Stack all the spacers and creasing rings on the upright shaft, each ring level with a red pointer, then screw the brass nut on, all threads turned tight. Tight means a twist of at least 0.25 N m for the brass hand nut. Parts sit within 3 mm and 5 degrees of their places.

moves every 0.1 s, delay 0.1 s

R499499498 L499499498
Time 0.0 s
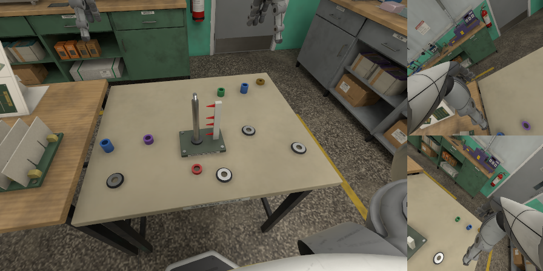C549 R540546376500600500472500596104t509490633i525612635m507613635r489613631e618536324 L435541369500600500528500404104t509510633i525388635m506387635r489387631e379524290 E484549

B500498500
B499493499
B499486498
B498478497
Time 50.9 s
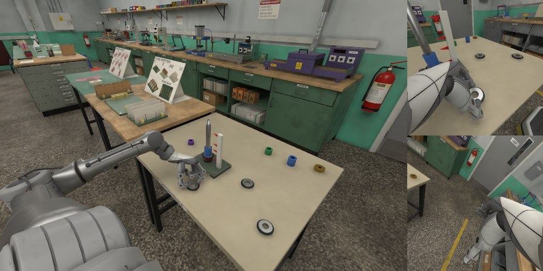C532 R651552254500600500575500566104t509490633i525612635m507613635r489613631e638542161 L491636375523585452410500456019t516474622i518425624m507453580r490457571e393595328 E549532

Lt500494499i500506498m500500499r500500499
Lt501487497i502510496m500500497r500500497
Lt501484496i502514494m500500496
Lt501484496r500500497
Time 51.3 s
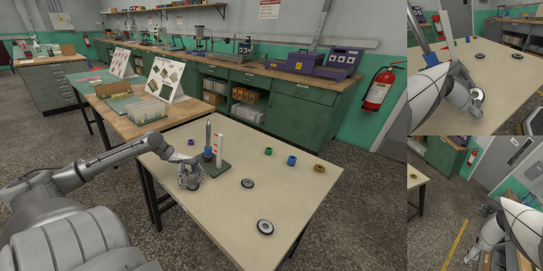C532 R651552254500600500575500566104t509490633i525612635m507613635r489613631e638542161 L491636375523585452410500456019t515475622i517426624m507453579r490456570e393595328 E549532

L500496500t501483496i502515494m500500497r500500497
L500492500t502483496m500500497r500500497
L500483500t502483496m500500497r500500497
L500473500t502484495m500500497r500499497
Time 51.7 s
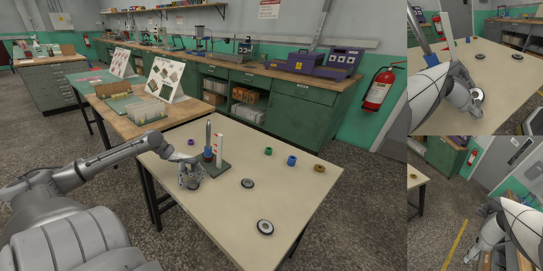C532 R651552254500600500575500566104t509490633i525612635m507613635r489613631e638542161 L491635375523585452410500456019t515475623i517426624m507453574r490456566e393594328 E549532

L502462504t502484495m500500497r500499497
L504454508t502484495m500500497r500499497
L506449513t502484495m500500497
L507448517t501484495m500499498r499499498
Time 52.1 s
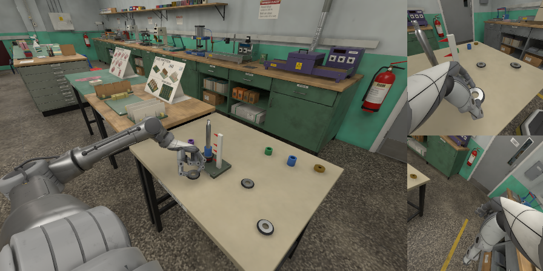C532 R651552254500600500575500566104t509490633i525612635m507613635r489613631e638542161 L492617378523585453410500456019t515475623i517426624m507453570r490455562e394585334 E549532

L508448519t501484495m500499498e513471524
L509448521t501484495m500498499r499498499e515467525
L510448522t501484495
L510451524t501484495r500499500
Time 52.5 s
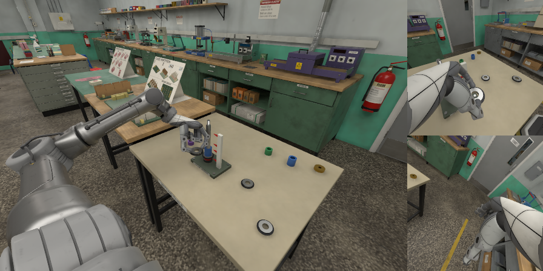C532 R651552254500600500575500566104t509490633i525612635m507613635r489613631e638542161 L496596387523585452410500456020t515475623i517426624m507452568r489454560e400572344 E549532

L513457530t501484495
L516465535t501484495
L516479537t501484495
L514491535t501484495
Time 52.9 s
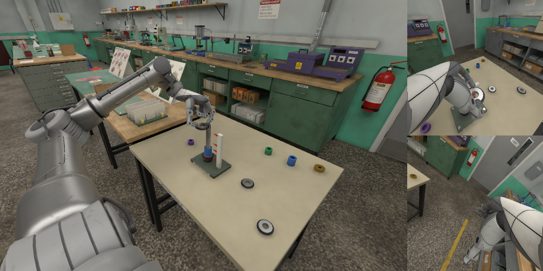C532 R651552254500600500575500566104t509490633i525612635m507613635r489613631e638542161 L501580398523585452410499457020t515475623i517426624m507451568r489453560e409562352 E549532

L511499526t501484495
L508502516t501484495
L504502507t501484495
Lt501484495
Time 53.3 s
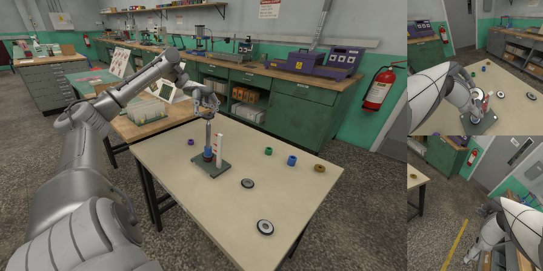C532 R651552254500600500575500566104t509490633i525612635m507613635r489613631e637542160 L506578411523584452410500456020t516475623i517426624m507451568r489453560e420562359 E549532

Lt501484495
Lt501484495
Lt501484495
Lt501484495
L500500498t501484495
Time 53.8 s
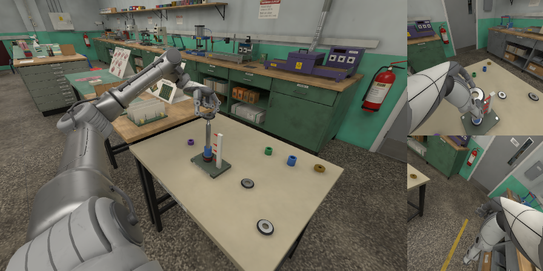C532 R651552254500600500575500566104t509490633i525612635m507613635r489613631e637542160 L507579411523585452410500456020t516475623i517426624m507451568r489453560e420562359 E549532

L499501498t501484495
L499505498t501484495
L499509498t501484495
L500513498t501484495
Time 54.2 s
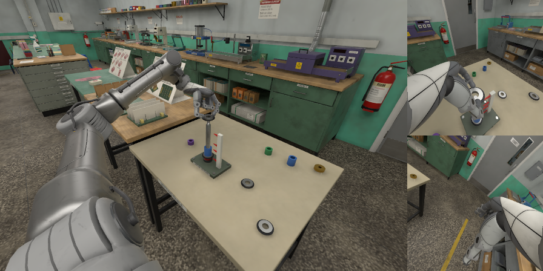C532 R651552254500600500575500566104t509490633i525612635m507613635r489613631e637542160 L506581411523585452410500456020t515475623i517426624m507451568r489453560e420563359 E549532

L500517498t501484495
L500521498t501484495
L499524499t501484495
L500528499t501484495
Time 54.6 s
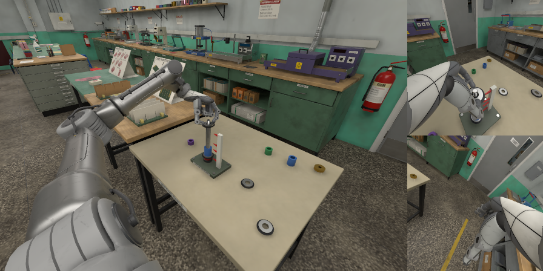C532 R651552254500600500575500566104t509490633i525612635m507613635r489613631e637542160 L507589411523585452410500456020t515475623i517426624m507451568r489453560e419567358 E549532

L500534499t501483495
L500537499t501484495e500517497
L499538499t501483495e501516498
L499532499t501483495
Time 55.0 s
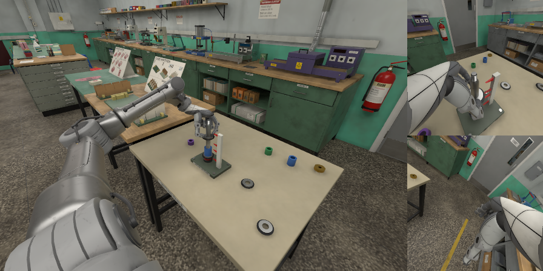C532 R651552254500600500575500566104t509490633i525612635m507613635r489613631e638543160 L507604411523585452410500456020t515475623i517426624m507451568r489453560e418574357 E549532

L499522499t501483495
L500512499t501484495
L500506499t501484495
L500503499t500492498i501508498
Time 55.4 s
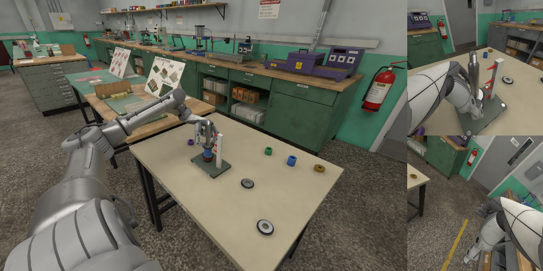C532 R651552254500600500575500566104t509490633i525612635m507613635r489613631e637542160 L507614411523585452410500456020t515475623i517426624m507451568r489453560e418579356 E549532

Lt500499500i500500501
L499500499t500501500i500499500
hold
Lt500502500i500498499
L500499499t500502500
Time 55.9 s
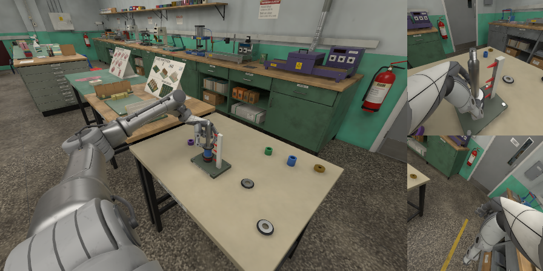C532 R651552254500600500575500566104t509490633i525612635m507613635r489613631e637542160 L506615411523585452410500456021t515475623i517425624m507451568r489453560e418579356 E549532

Lt499504500i499495500m500501502r500501502
Lm500501506r500502505
Lt500502500r500501506
L498496502500497500500m500500506r500501506
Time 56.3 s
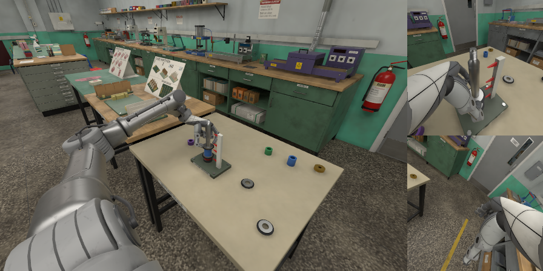C532 R651552254500600500575500566104t509490633i525612635m507613635r489613631e637542160 L507615411523585452410500456026t515479623i517420624m507452572r489455563e419579356 E549532

L494491508500493500500m500501504r500501504
L488488518500490500500m500501504r501501503
L482487528500488500500t500500499m500501503r501501503
L476493536500488500500m500500503
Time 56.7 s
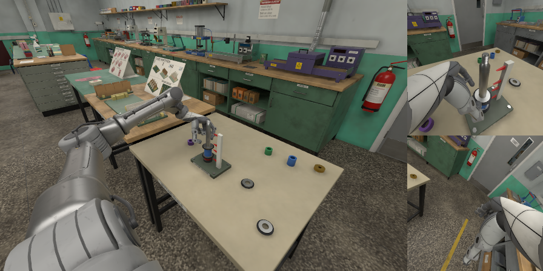C532 R651552254500600500575500566104t509490633i525612635m507613635r489613631e637542160 L502611419529585455417500444026t515479623i517420624m507453578r489456569e417577356 E549532

L472502540501488500500
L471512541501488500500r500500501
L471519539501488500500m500500501
L473524535501488500500
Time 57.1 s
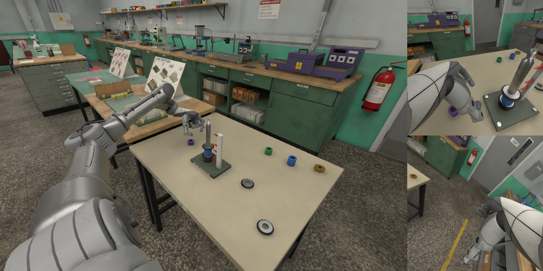C532 R651552254500600500575500566104t509490633i525612635m507613635r489613631e638542160 L492614435536584460426500432026t515479622i517420624m507453580r490456571e420577358 E549532

L478527528501488501500
L484527521501488501500
L489522514501488501500
L493514507501491501500e497504497
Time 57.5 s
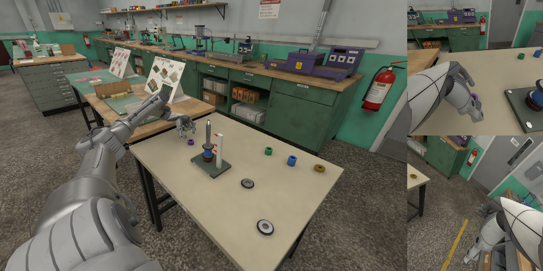C532 R651552254500600500575500566104t509490633i525612635m507613635r489613631e637542160 L483626447543584468441500419026t515479622i517420624m507453580r490456571e425582359 E549532

L497505502e498500498
L500500499501499500500
hold
hold
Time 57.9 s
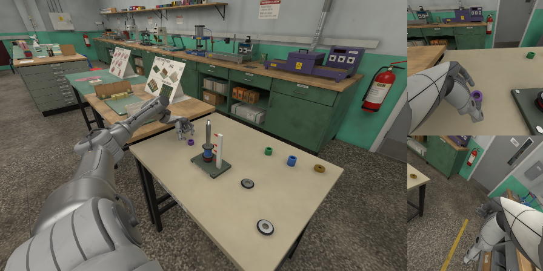C532 R651552254500600500575500566104t509490633i525612635m507613635r489613631e637542160 L483628448544585470444500417026t515479622i517420624m507453580r490456571e424583358 E549532

hold
L504506499
L508513500
L507515500
L504513499500499500500
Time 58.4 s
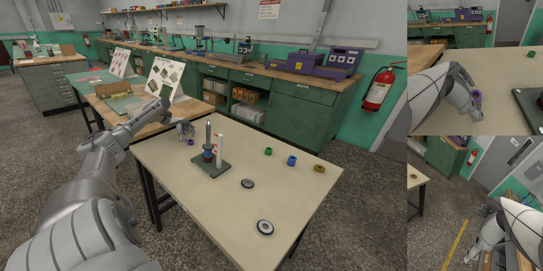C532 R651552254500600500575500566104t509490633i525612635m507613635r489613631e638542160 L485632449544585470444500417026t515479622i517420624m507453580r490456571e427585359 E549532

L500511499
L499507499t500499500i500502499
L500503498t501496500i501506499
L500501498
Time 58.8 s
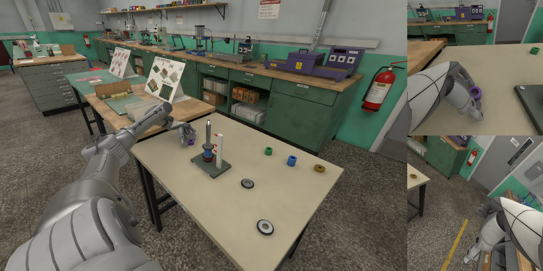C532 R651552254500600500575500566104t509490633i525612635m507613635r489613631e638542160 L485636449544585470445500417026t515479622i517420624m507453580r490456571e428587358 E549532

Lt501496500i501505500
Lt501496500i501504500
Lt500496500i500504500
Lt500501500i499500500
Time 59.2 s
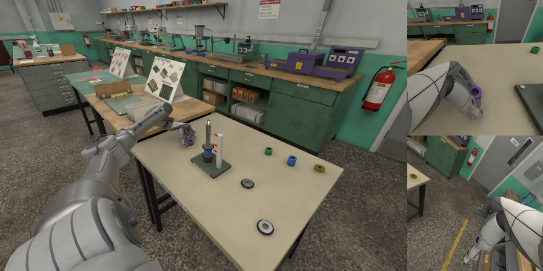C532 R651552254500600500575500566104t509490633i525612635m507613635r489613631e637542160 L485637449544585471445500417018t516474622i518427623m507453580r490456571e428587358 E549532

Lt500496499i500504498m500500499r500500499
Lt500491498i501509497m500500496r500500497
Lt501487497i502512495
L500496499t501488497i502511496m500500496r500500497
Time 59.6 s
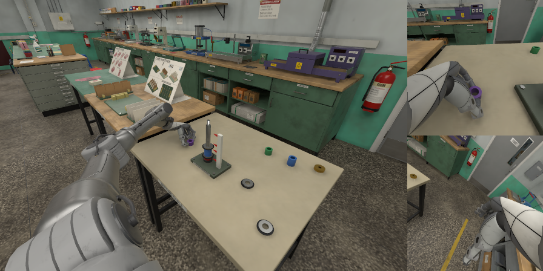C532 R651552254500600500575500566104t509490633i525612635m507613635r489613631e637542160 L485637449544585471445500417016t516473622i518428623m507453578r490456569e427587358 E549532

L500492499500501500500t501488497i502512496m500500497r500500497
L501484498500504500500t501488497m500500497r500500497
L501476497500506500500t501488497m500500497r500500497
L503466495500507500500t501488497m500500497r500500497
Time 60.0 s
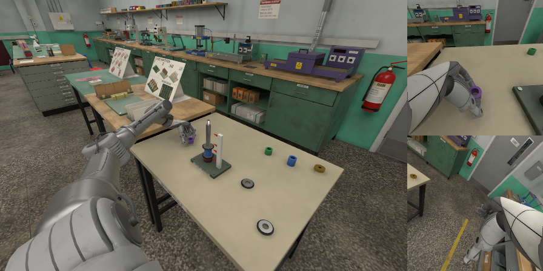C532 R651552254500600500575500566104t509490633i525612635m507613635r489613631e638542160 L485633448543585469441500419015t516472622i518429623m507453574r490456566e428586359 E549532

L505458491500508500500t501488497m500500497r500499497
L507454487500508500500t501488497m500500497r500499497
L509453483500508500500t501488497m500500497e494479502
L511454480500508500500t501488497m500499498r499499498e493479501
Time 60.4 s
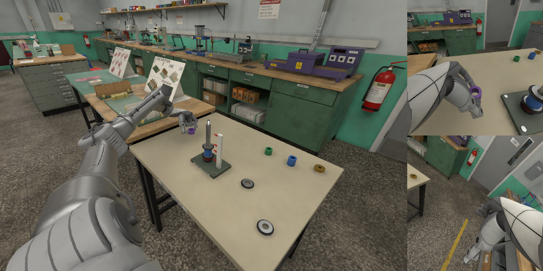C532 R651552254500600500575500566104t509490633i525612635m507613635r489613631e637542160 L488613443539585464432500427015t516472622i518429623m507453570r490455562e426577360 E549532

L512455479500508500500t500488497m500499498e495481501
L513455478500508500500t500488497m500499499r499498499e497481502
L513455477499509500500t500488497e500481502
L514456476499509499500t500488497
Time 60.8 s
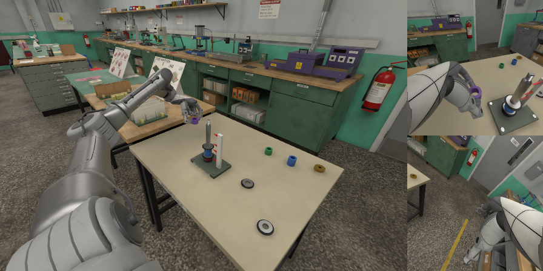C532 R651552254500600500575500566104t509490633i525612635m507613635r489613631e637542160 L493597436534585461425500434016t516472622i518429623m507452568r489454560e423570360 E549532

L515459473499508499500t500488497
L518466468500508500500t500488497
L521474464500508500500t500488497
L520485465499508499500t500488497
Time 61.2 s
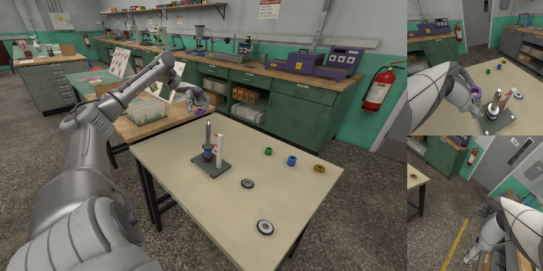C532 R651552254500600500575500566104t509490633i525612635m507613635r489613631e637542160 L501580422528586457416500445016t516472622i518429623m507452568r489453560e421562360 E549532

L518495468499508499500t500488497
L514500476499508499500t500488497
L509501484499508499500t500488497
L505501492t500488497
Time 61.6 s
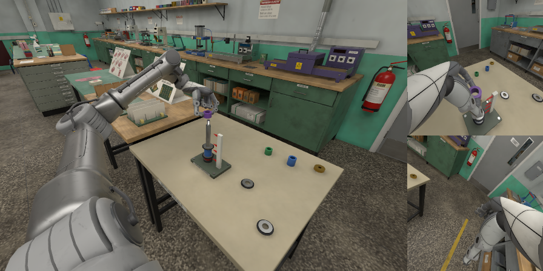C532 R651552254500600500575500566104t509490633i525612635m507613635r489613631e637542160 L506580412524585453411500454016t516472622i518429623m507452568r489453560e420563359 E549532

L501500496t500488497
L500498498500500500500t500488497
L499498498t500488497
Lt500488497
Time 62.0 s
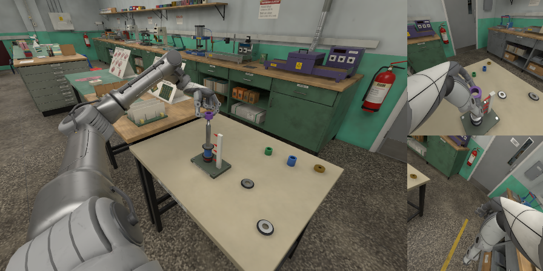C532 R651552254500600500575500566104t509490633i525612635m507613635r489613631e637542160 L507580411523585452410500456016t516472622i518429623m507452568r489453560e421564360 E549532

L499501498t500488497
L499503498t500488497
L499507498t500488497
L499511498t500488497e499504499
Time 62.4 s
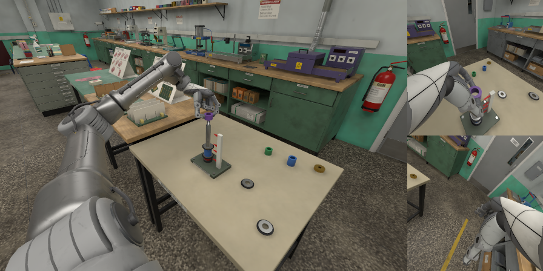C532 R651552254500600500575500566104t509490633i525612635m507613635r489613631e637542160 L507581411523585452410500456016t516472622i518429623m507452568r489453560e420564359 E549532

L500516498t500488497e499506499
L500519499t500488497e500509499
L499523499t500488497e500512499
L499525499t500488497
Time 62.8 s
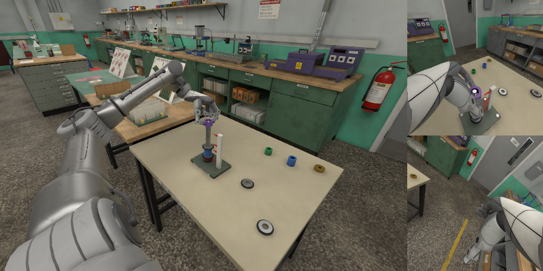C532 R651553254500600500575500566104t509490633i525612635m507613635r489613631e637543160 L507589411523585452410500456016t516472622i518429623m507452568r489453560e419567359 E549532

L500531498t500488497
L500534498t500488497
L500533499t500488497
L500528499t500488497
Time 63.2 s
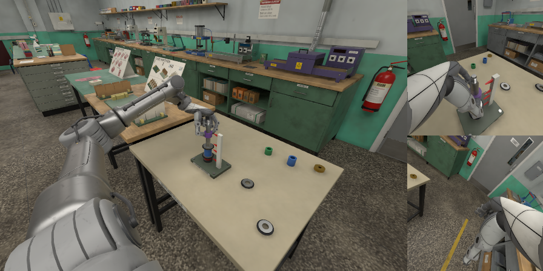C532 R651552254500600500575500566104t509490633i525612635m507613635r489613631e637542160 L507603411523585452410500456016t516472622i518429623m507452568r489453560e418573357 E549532

L500520498t500488497
L499514498t500488497
L499509499t500488497
L500505499t500491498i502509497
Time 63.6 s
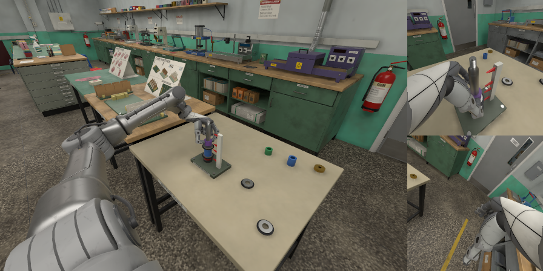C532 R651552254500600500575500566104t509490633i525612635m507613635r489613631e637542160 L507611411523585452410500456016t516472622i518429623m507452568r489453560e419578356 E549532

L500502499t500497499i501503499
Lt500501500i499500500
Li499499500
Lt500501500
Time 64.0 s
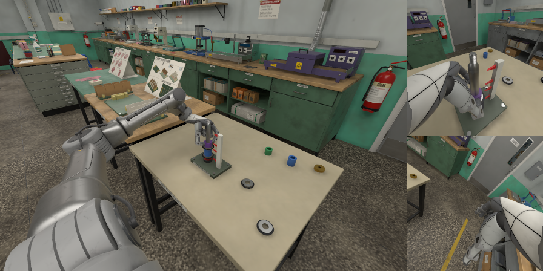C532 R651552254500600500575500566104t509490633i525612635m507613635r489613631e637542160 L507613411523585452410500456018t516474622i518427623m507452568r489453560e419579356 E549532

Li500499500
L500499498t500503500i500497500
Lt499505500i499493500m500501504r500501503
Li499494500m500501507r501503507
Lt500502500m500502508r501503507
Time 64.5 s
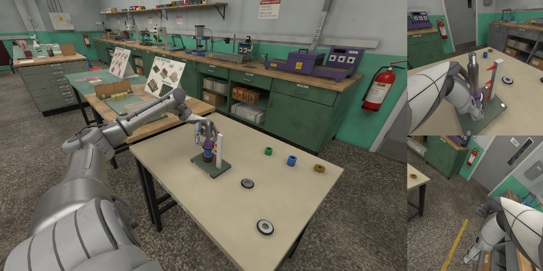C532 R651552254500600500575500566104t509490633i525612635m507613635r489613631e637542160 L507613411523585452410500456022t515476622i517424623m507452568r489453561e419580356 E549532

L499497499m500500507r500502507
L498490502500497500500m500500505
L497480504500493500500m500499504r500500503
L496467505501492500500
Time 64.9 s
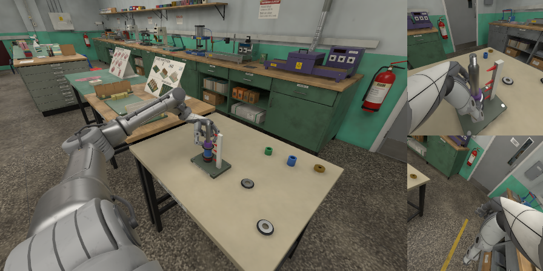C532 R651552254500600500575500566104t509490633i525612635m507613635r489613631e637542160 L506611411524585453411500455026t515478622i517420623m507453578r489457569e418579356 E549532

L495456504501492500500e493472501
L496447503500492500500r500500501
L499444501500492500500
L505445494500492500500
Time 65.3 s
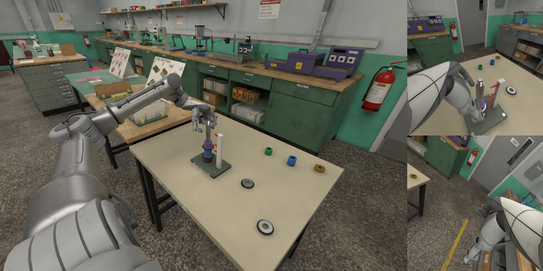C532 R651552254500600500575500566104t509490633i525612635m507613635r489613631e638542160 L505591414530585457418500443026t515478622i517420623m507453580r489456571e414564356 E549532

L513449485500492500500
L523461474500492500500
L532473466500492499500e495475495
L537485461500492499500
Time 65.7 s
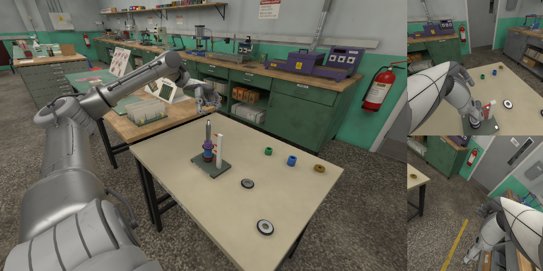C532 R651552254500600500575500566104t509490633i525612635m507613635r489613631e638542160 L511574409534585460424500435026t515478622i517420623m507453580r489456571e412555354 E549532

L538492459500492499500
L539495458500492499500
L538500458500492499500
L535512462500492499500
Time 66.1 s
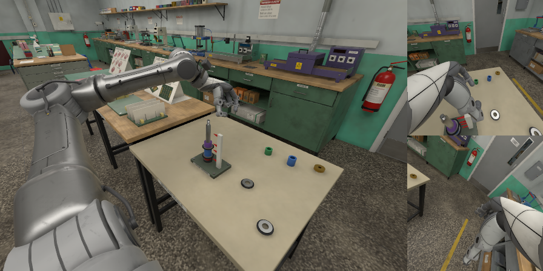C532 R651552254500600500575500566104t509490633i525612635m507613635r489613631e637542161 L530569390539585465434500425026t515478622i517420623m507453580r489456571e413543353 E549532

L530527467500492499500
L520541477500492499500
L510550487500492499500
L504555493500492499500
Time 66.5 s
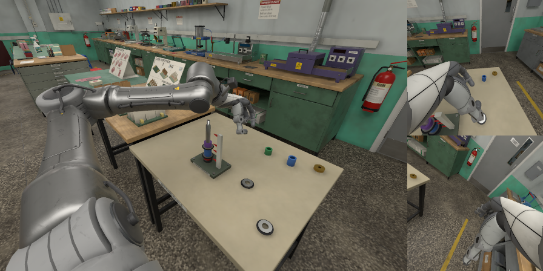C532 R651552254500600500575500566104t509490633i525612635m507613635r489613631e637542161 L540583379543586471444500417026t515478622i517420623m507453580r489456571e416554357 E549532

L502556496500492499500
L501556497500492499500
L501556497500492500500
L500552497500492500500
